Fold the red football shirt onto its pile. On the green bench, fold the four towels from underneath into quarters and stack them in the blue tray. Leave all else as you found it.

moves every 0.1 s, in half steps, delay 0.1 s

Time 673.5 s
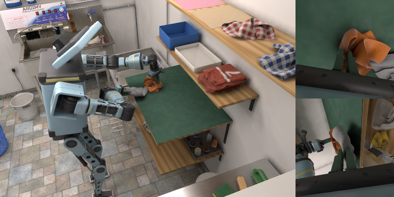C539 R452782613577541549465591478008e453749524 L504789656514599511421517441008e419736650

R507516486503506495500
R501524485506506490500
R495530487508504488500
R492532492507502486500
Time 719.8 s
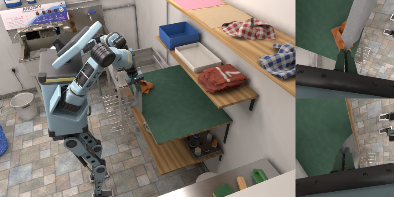C539 R473747573523597498407521471004e436646518 L458741641528596509409529471004e393710692

R558472503485502497500e542538495 L526502506498500509500
R561478509489502498500e541544501 L526500506498500509500e509500494
R560488513492502502500e536542512 L524502507496500511500e519496485
R553490515494502501500e526536515 L520498506498500509500
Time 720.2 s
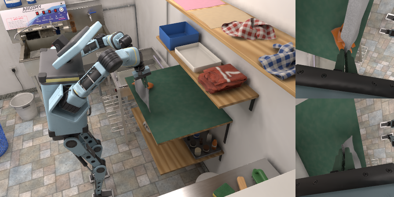C539 R486741574523597488406519470004e444654517 L464741643521598507407522471004e397710689

R537498510e525534509 L513502503497500507500
R520498506e515520503 L506500501499500504500
Re506508499
R500500500 L500500500
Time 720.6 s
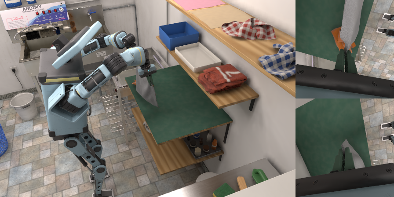C539 R493740576522596485406517471004e449661519 L466741643517598506406518470004e400709687

hold
hold
hold
hold
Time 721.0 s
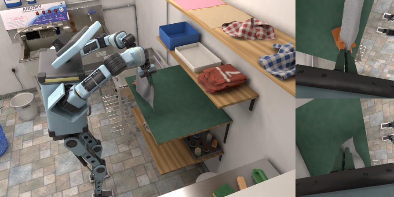C539 R493740576522596486406517471004e449661519 L467741643517598506406518470004e400708687

hold
hold
hold
hold
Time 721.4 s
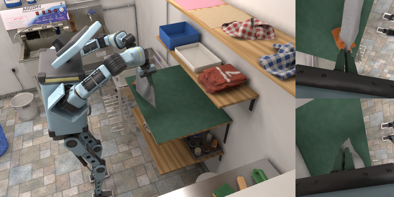C539 R493740576522596486406518471004e449661519 L467741643517598506406518470004e400708687

hold
hold
hold
hold
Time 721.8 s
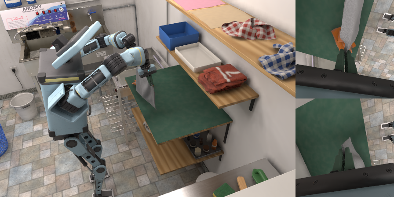C539 R493740576522596486406518471004e449661519 L467741643517598506406518470004e400708687

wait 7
R500502500 L498502500
R495508497499500504500 L496508499498500502500
R488518494499500506500 L489516496499500504500
R480528492500500510500 L482524494499500504500
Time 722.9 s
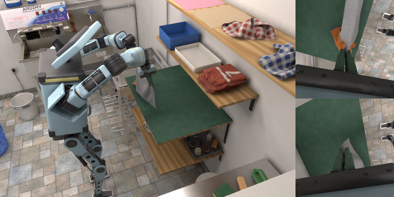C539 R492741576521597485406516471004e449661518 L466742643516599505406517470004e400709687

R473534490501498514500 L477528491499500506500
R471536488501498512500 L475532491497500507500
R471534488498500511500 L473532490
R468534487498500511500 L471530490499500504500
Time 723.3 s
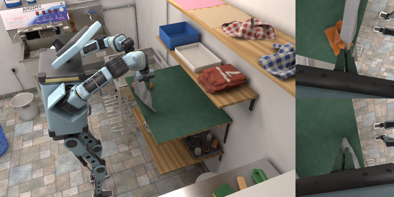C539 R486749573513598486405508470004e451664516 L461749641513599504406513470004e398712688

R466532487498500509500 L469528491499500504500
R466532487497500507500 L469528491499500504500
R466532487497500507500 L471528490
R464530488497500507500 L471528490498500502500
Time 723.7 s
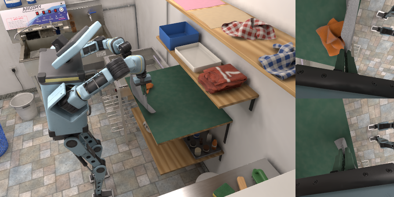C539 R479756571507598484405502470004e453665515 L454755639511599504405511470004e395715690

R464530488497500507500 L469526491
R464530488497500507500 L469526491
R466530487 L471526490
R466528487499500504500 L471528490
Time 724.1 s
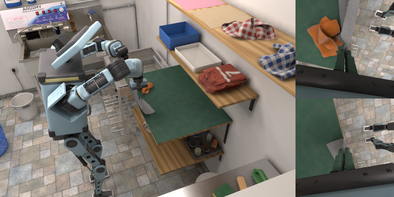C539 R471762568502598482405497470004e454667515 L448761637510599504405511470004e392718692

R467530489499500504500 L471530490
R467532489 L471530490
R469530491 L474530492
R475524491 L480524494
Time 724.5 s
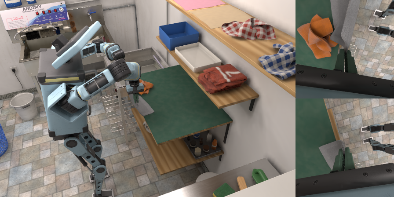C539 R464769566501598482405495470004e454668515 L442767635510599504405511470004e390722693

R482518494 L487516495
R491510496 L493508497
hold
hold
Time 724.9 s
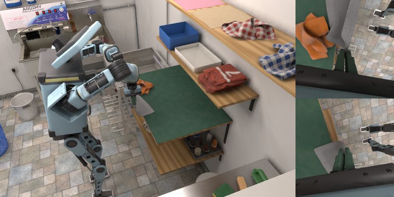C539 R461772564501598482405495470004e454668516 L439770634510599504405511470004e388724694

hold
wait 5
R507490503 L504492501
R516480507 L513480503
R526466508502500498500 L522468507
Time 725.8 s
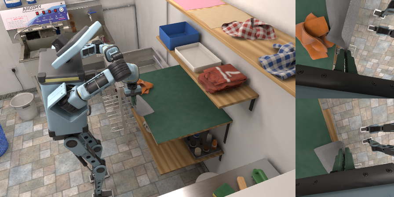C539 R462771565500598482405495470004e454668515 L440770634510599504405511470004e388724694

R533458509501500496500 L529460510
R536454512501500496500 L531458509
R536456512501500496500 L533460509
R539458510501500496500 L535462509
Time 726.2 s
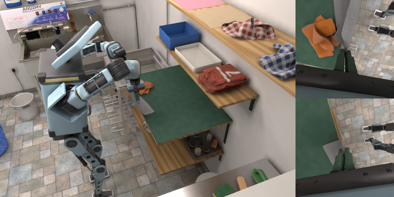C539 R468763567503598483405497470004e453666514 L445761636510599503405511470004e391720692

R541460509501500496500 L539464510
R545462510499500496500 L543468507
R547466510499500496500 L543470507
R547470510499500496500 L544472506
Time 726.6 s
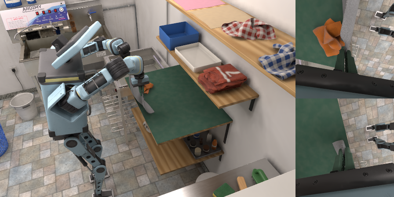C539 R477754569506598483405500470004e452664513 L454754638510599503405510470004e396716690

R549470509497500497500 L546474502
R550470505497500497500 L544478494
R547474500499500496500e510514498 L542482486
R544480488499500496500e512516489 L540488477498500498500e529486475
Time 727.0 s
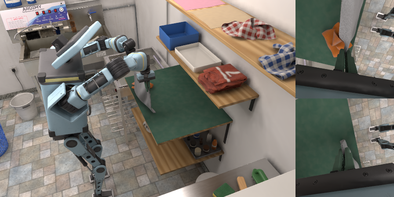C539 R488747571508598482405502470004e453666516 L463748638510599503405510470004e402713685

R544488476497500497500e510512488 L538494469496502499500
R544488468499500494500e507508478 L539490463495502497500
R540496460e513518468 L536498459494500499500
R539496456499500496500e511514467 L538498459496500499500
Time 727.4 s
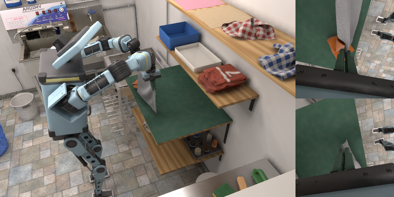C539 R497744566511597480405504470004e455669513 L472746632511599501405511471004e408711679

R539498454497502497500e511518467 L537498457496500499500
R538500452497502497500e515524466 L535500457496500499500
R539496454499500496500 L534498458495500497500
R537498453497500497500 L534500458496502499500
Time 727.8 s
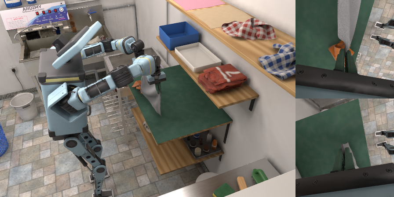C539 R506744557513597479405506470004e458673505 L480746623512599498405511470004e415710670

R535498453 L533500456494502499500
R535500453498500498500e508520474 L533500456494500499500
R537500453498500498500e510524471 L533500456496500499500
R536502451498500498500 L533500454496500499500
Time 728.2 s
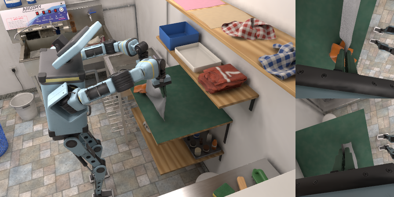C539 R513743546514596478405507470004e459676499 L487746613513599494405510470004e420710661

R535500453498500498500 L531500454496500499500
R529496463498500498500 L525496464
R519500473 L517500476498500498500
R509502486 L510502488
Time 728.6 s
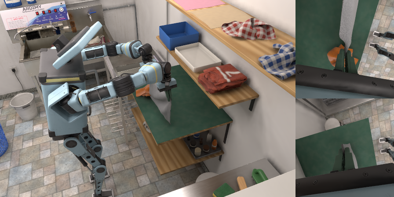C539 R521743537515596476405507470004e460678495 L494745604514599491405510470004e424708651

hold
hold
hold
R500500500
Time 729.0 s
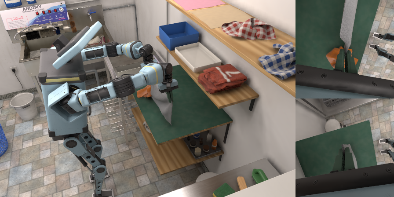C539 R522743535515596476405507470004e460679494 L495746603514599491405511470004e425708650

hold
hold
hold
hold
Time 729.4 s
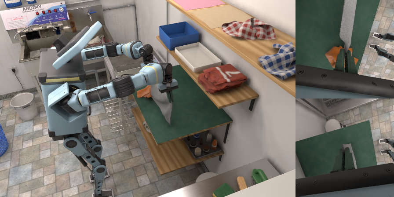C539 R522743535515596476405507470004e460679494 L495746603514599491405511470004e425709650

hold
hold
hold
hold
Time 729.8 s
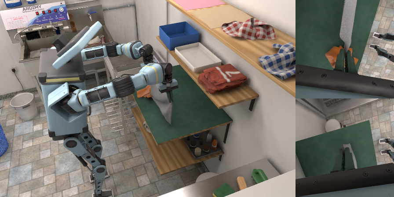C539 R522743535515596476405507470004e460679494 L495746603514599491405511470004e425709650

hold
hold
hold
hold
